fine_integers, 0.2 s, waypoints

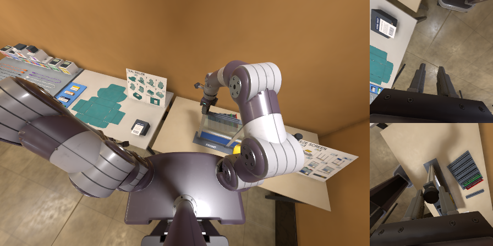R 429 -126 1220, -1 0 -100, 83 -56 0, 34. L 172 384 1183, 3 22 -98, -100 -1 -4, 28. Base. Head 0 62. Camera 6 3 1836, 47 0 -88, 0 -100 0
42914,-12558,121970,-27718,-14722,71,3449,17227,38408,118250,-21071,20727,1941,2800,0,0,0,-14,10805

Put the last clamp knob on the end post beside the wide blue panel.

42723,-12724,121726,-30319,-8243,254,18,17218,38355,118254,-21062,20719,1949,2800,-4,-10,-1,9,10792
